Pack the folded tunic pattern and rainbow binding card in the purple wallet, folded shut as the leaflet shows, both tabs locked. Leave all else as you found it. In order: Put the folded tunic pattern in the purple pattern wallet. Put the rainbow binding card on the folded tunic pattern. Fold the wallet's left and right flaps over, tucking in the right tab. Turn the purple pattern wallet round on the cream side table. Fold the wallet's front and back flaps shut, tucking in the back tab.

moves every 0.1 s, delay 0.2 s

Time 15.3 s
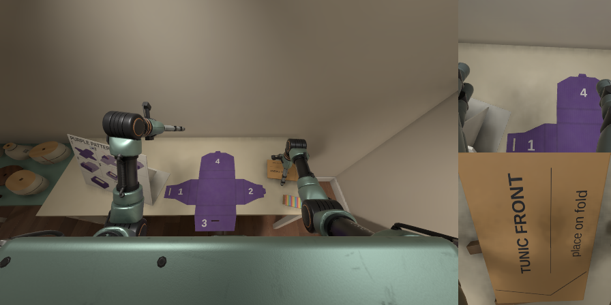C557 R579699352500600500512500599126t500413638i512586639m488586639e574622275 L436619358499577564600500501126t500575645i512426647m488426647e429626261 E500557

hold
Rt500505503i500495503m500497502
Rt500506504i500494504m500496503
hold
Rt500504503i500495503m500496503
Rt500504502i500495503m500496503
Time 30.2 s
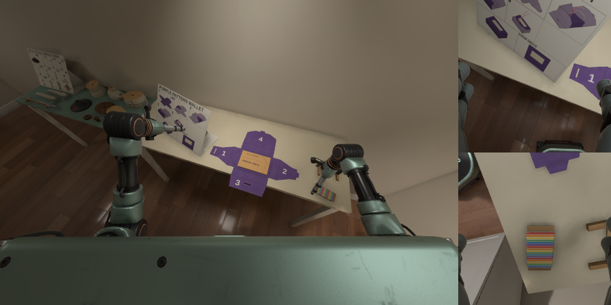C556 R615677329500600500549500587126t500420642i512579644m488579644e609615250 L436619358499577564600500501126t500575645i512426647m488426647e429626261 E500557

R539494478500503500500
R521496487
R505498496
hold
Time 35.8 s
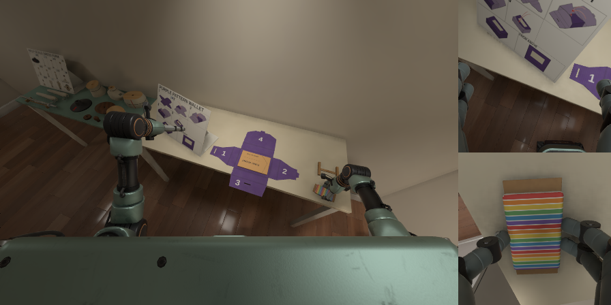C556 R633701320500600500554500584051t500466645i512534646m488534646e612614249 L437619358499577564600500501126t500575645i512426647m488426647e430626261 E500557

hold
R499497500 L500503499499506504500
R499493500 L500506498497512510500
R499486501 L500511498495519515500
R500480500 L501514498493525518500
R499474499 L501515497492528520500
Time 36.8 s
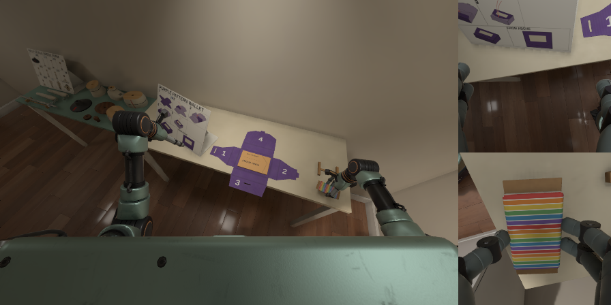C556 R632689321500600500553500585051t500466645i512534646m488534646e617610245 L437628357499585552580532449126t500575645i512426647m488426647e433626263 E500557

R456492523500497500500 L500516498492532517500
R452495524500497500500 L500516498492532515500
R453495524500497500500 L501516498492533514500
R453496524500497500500 L501515498492533513500
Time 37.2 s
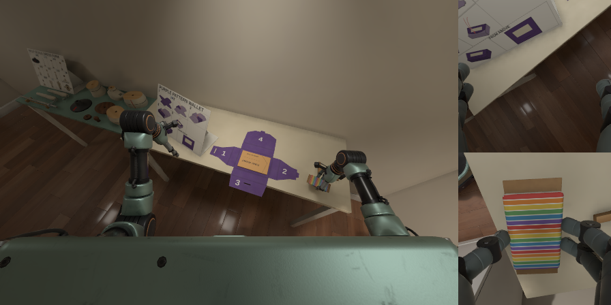C556 R617685329499600500550500587051t500466645i512534646m488534646e611615249 L438635356499591542539539417126t500575645i512426647m488426647e435625265 E500557

R453496524500496500500 L501515497493533512500
R452496524500496500500 L501516497493534511500
R453495524500497500500 L501516498492534510500
R452495524500497500500 L501515498492534510500
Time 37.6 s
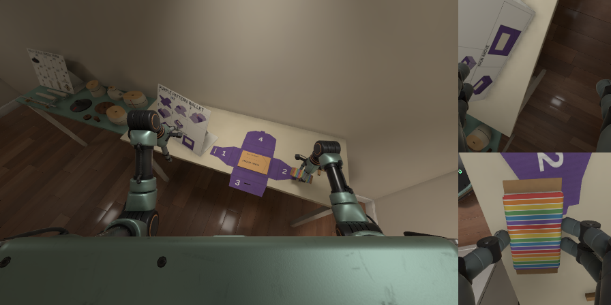C557 R597683339499600500545501589051t500466645i512534646m488534646e594622258 L438642355500595531488531406126t500575645i512426647m488426647e437625267 E500557

R453495524500496499500 L501515498493534509500
R454496523500496499500 L501515497493534507500
R454496523501497500500 L501515497492535506500
R454495524501497500500 L501515498492535505500
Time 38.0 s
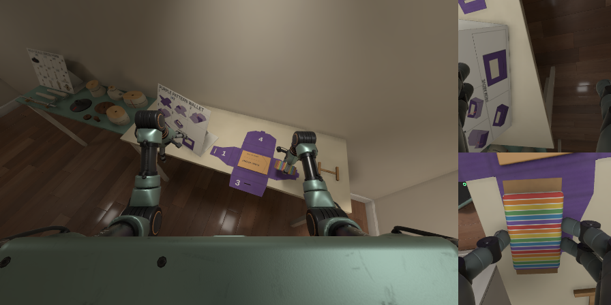C557 R577682349500600499541501591051t500466645i512534646m488534646e577624269 L439650355500598520440516422126t500575645i512426647m488426647e439624269 E500557

R453495525500497500500 L502516498492536504500
R453495524500496500500 L502516498493535503500
R455496523501496500500 L501515498493534502500
R464496518 L501511498494528501500
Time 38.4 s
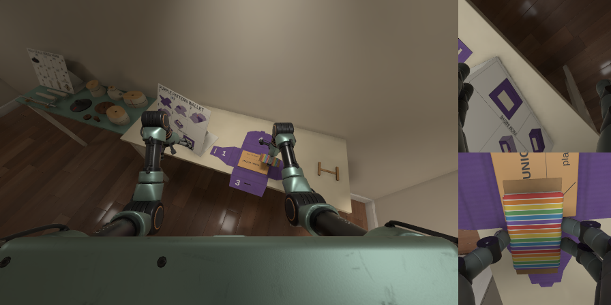C557 R557680360500600499536501593051t500466645i512534646m488534646e561620279 L440657354500600508408503462126t500575645i512426647m488426647e440623273 E500557

R474496512500498501500 L501507498496520501500
R486497506 L501504498498511501500
hold
hold
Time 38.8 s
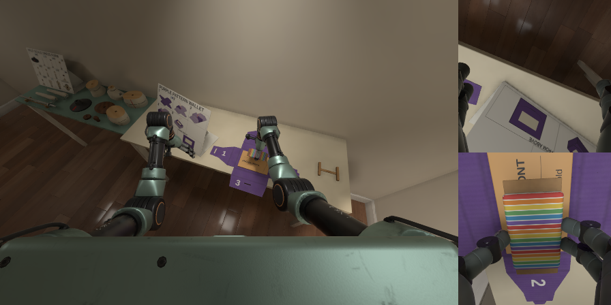C557 R543679367500600499532501595051t500466645i512534646m488534646e552613288 L440662353500600500400500497126t500575645i512426647m488426647e442621275 E500557

hold
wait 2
L500498499
L500498498
hold
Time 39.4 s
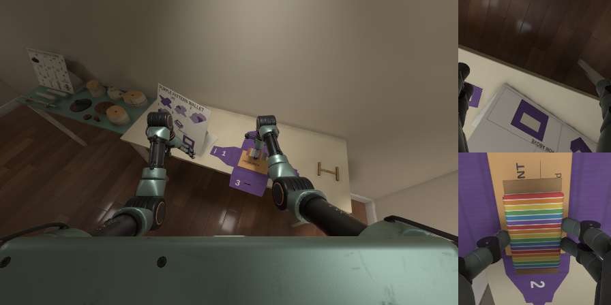C557 R543679367499600499532501595051t500466645i512534646m488534646e551612289 L440662353500600500400500498126t500575645i512426647m488426647e442621275 E500557

hold
hold
R499518496
R499536494
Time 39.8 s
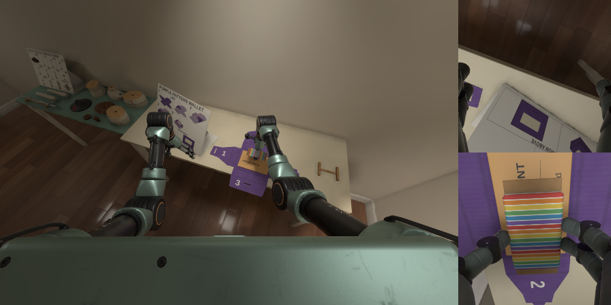C557 R543679367499600499532501595051t500466645i512534646m488534646e551612289 L440662353500600500400500498126t500575645i512426647m488426647e441621275 E500557

R500536494500499500500
R500526498
R500516499501500500500
R501510498
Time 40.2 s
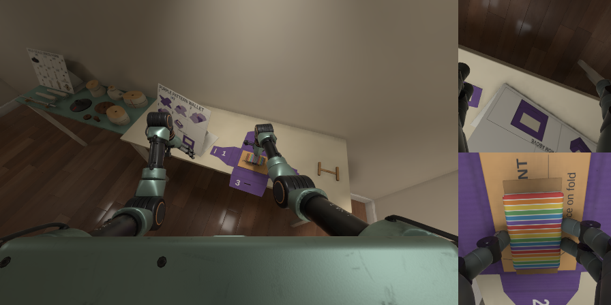C557 R542692366499600499532501595051t500466645i512534646m488534646e552611290 L440662353500600500400500498126t500575645i512426647m488426647e441621275 E500557

hold
hold
hold
R500499499 L501499499
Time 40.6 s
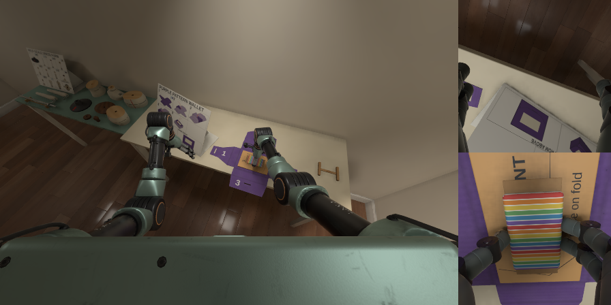C557 R542696366500600500532501595051t500466645i512534646m488534646e553610292 L440662353500600500400500498126t500575645i512426647m488426647e441621275 E500557

hold
hold
hold
R500501498
R500503498
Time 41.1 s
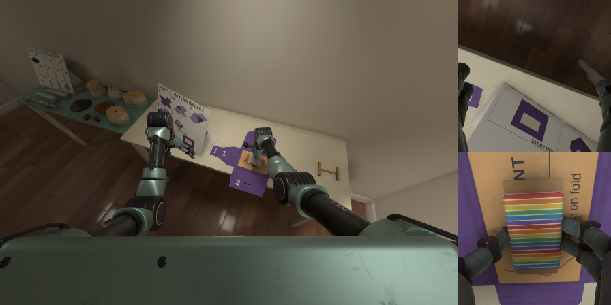C557 R542696366500600500532500595051t500466645i512534646m488534646e553610292 L440662353500600500400500498126t500575645i512426647m488426647e442621275 E500557

R500504499
R501504499
R501504499
R500498498
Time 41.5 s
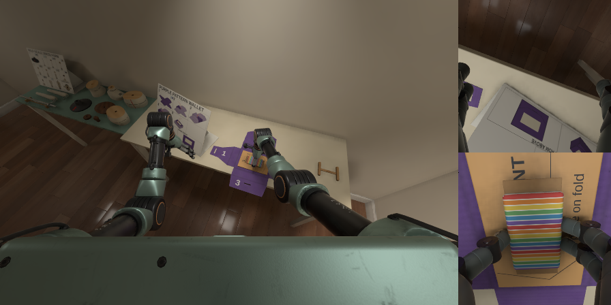C557 R542698366500600500532501595051t500466645i512534646m488534646e553609293 L440662353500600500400500498126t500575645i512426647m488426647e442621275 E500557

hold
hold
R501499499
hold
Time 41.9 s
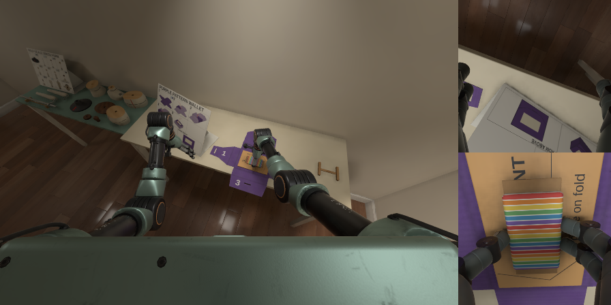C557 R542698366500600500532500595051t500466645i512534646m488534646e553609293 L440662353500600500400500498126t500575645i512426647m488426647e442621275 E500557

hold
Rt500510498i500493499m500492499
Rt500503500i500498500m500498500
Rt500499500i500501500m500501500
Rt500498500i500502500m500502500
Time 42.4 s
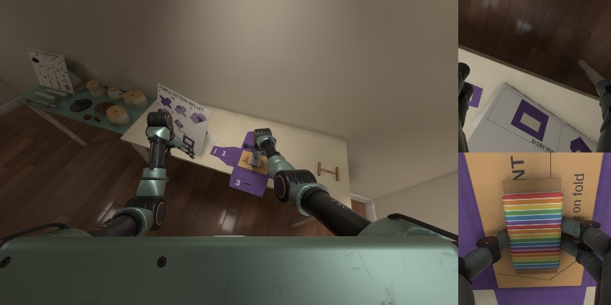C557 R542698366500600500532500595051t500466645i512534646m488534646e553609293 L440662353500600500400500498126t500575645i512426647m488426647e442621275 E500557

Rt500497500i500503500m500504500
Rt500496500i500505500m500505500
Rt500493500i500507500m500509500
Rm500509500
Ri500505500m500508500
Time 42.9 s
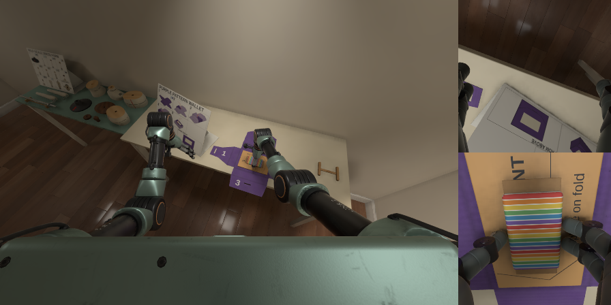C557 R542698366500600500532500595058t500462645i512537646m488537646e553609293 L440662353500600500400500498126t500575645i512426647m488426647e442621275 E500557

Ri500502500
hold
hold
Rm500500501
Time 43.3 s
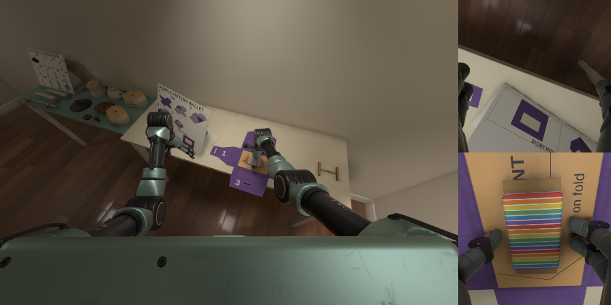C557 R542698366500600500532500595071t500456645i512543646m488546646e553609293 L440662353500600500400500498126t500575645i512426647m488426647e442621275 E500557

Rm500498500
R501498498m500497500
Rm500497500
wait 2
R501484498m500499500
R502468498500500499500
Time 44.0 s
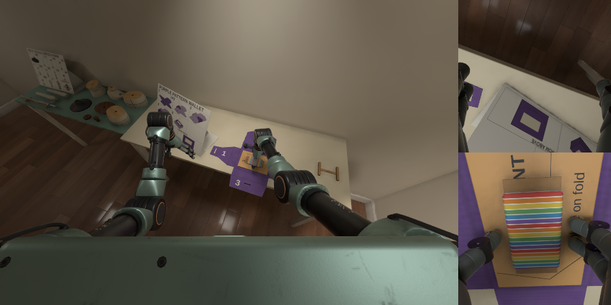C557 R542698366500600500532501595070t500456645i512543646m488543647e553609293 L440662353500600500400500498126t500575645i512426647m488426647e442621275 E500557

R501461497
R500462498
R500476498
hold
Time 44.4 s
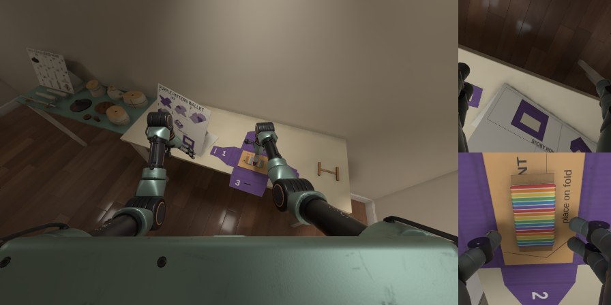C557 R543686366500600500532500595070t500456645i512543646m488543647e552613288 L440662353500600500400500498126t500575645i512426647m488426647e442621275 E500557

R500499499
hold
hold
hold
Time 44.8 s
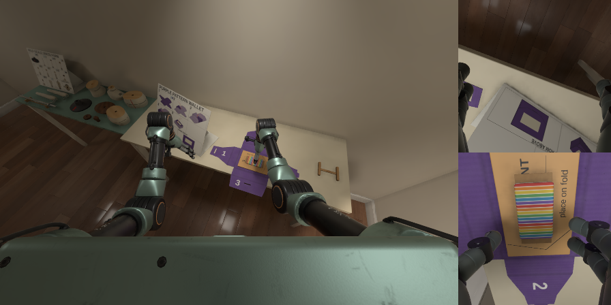C557 R543682366500600500532500595070t500456645i512543646m488543647e551614287 L440662353500600500400500498126t500575645i512426647m488426647e442621275 E500557

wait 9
Rt500498501i500501501m500501501
Rt500491502i500509502m500509502
Rt500481502i500520502m500515502
Rt500477501i500522501m500525500
Rt500480499i500521498m500519499
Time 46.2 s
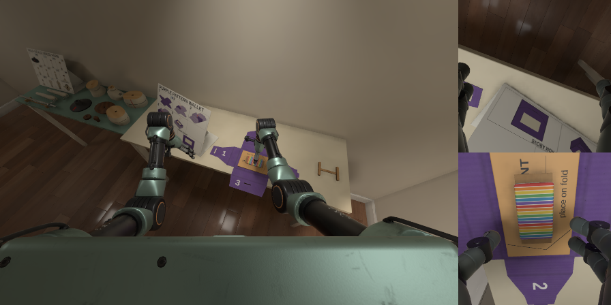C557 R543682366500600500532500595076t500453646i512546647m488546648e551614287 L440662353500600500400500498126t500575645i512426647m488426647e442621275 E500557

Ri500513498m500515498
Rt500492497
Rt500496498m500504499
Rt500498499
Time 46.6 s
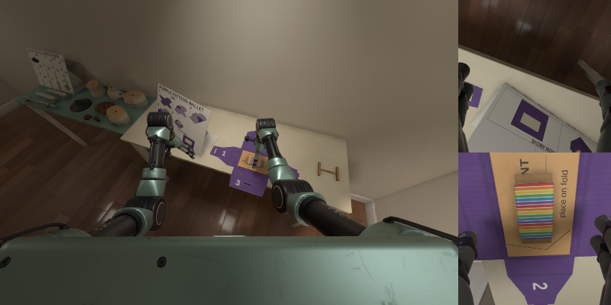C557 R543682366500600500532500595126t500428647i512571647m488570648e551614287 L440662353500600500400500498126t500575645i512426647m488426647e442621275 E500557

R502497499501496500500t500509500i500492500m500492500 L500488501504500500500t500492500i500509500m500509500
R505495499501488500500t500513501i500488500m500488500 L500468505511500500500t500488500i500512500m500512500
R509491499500479500500t500512500i500489500m500489500 L500454507516500500500t500489500i500511500m500511500
R512488499500470500500t500508499i500490499m500490499 L500449509518500500500t500491500i500511500m500511500
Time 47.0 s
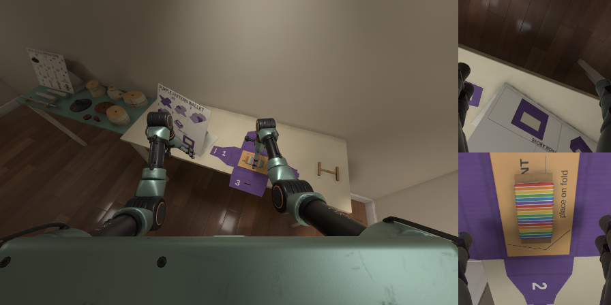C557 R543681366500600500530500595126t500427646i512572647m488572647e551614286 L440660353500600502400500498126t500573646i512429647m488429647e442621275 E500557

R514486500500465500500t500506499i500490499m500490499 L500461507514500500500t500493500i500511500m500511500
R515486500499463500500t500505500i500489500m500490500 L501480503t500494500i500511500m500511500
R515486501500464500500t500506500i500488500m500488500 Lt500494500i500511500m500511500
R515486501500463500500t500507500i500488496m500488496 L501499500500500500500t500494499i500511496m500511496
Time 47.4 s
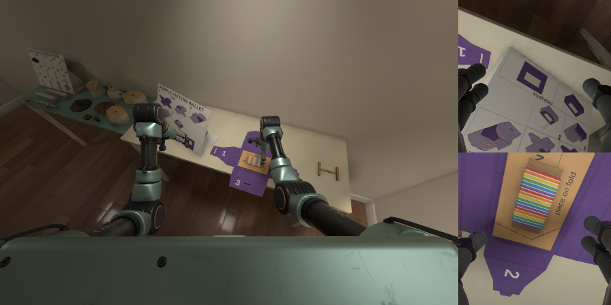C557 R548677366500600500490500599099t500441645i512556647m488556647e554615286 L440641358500597525400500498098t500559646i512444647m488444647e440622273 E500557

R515486500500462500500t500508500i500488492m500489493 Lt500493499i500511492m500511492
R514485500500462500500t500509500i500493493m500493493 Lt500492500i500509491m500509491
R515485500500463500500t500509497i500495493m500495493 Lt500491496i500505493m500505493
R514485500500463500500t500509493i500497494m500496494 Lt500490493i500503495m500503495
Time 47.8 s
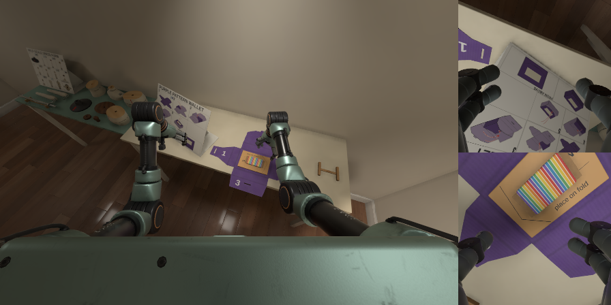C557 R554672367500600500440500580076t500448646i512541643m488541643e557615286 L440640358500597526400500498076t500552645i512459643m488459643e440622273 E500557

R515486500500463500500t500509490i500498496 Lt500491490
R514486500500464500500t500505493
R513487500500467500500t500503495 Lt500497496
R510490500500474500500t500501503i500498500m500498500 Lt500499502i500503499m500503499
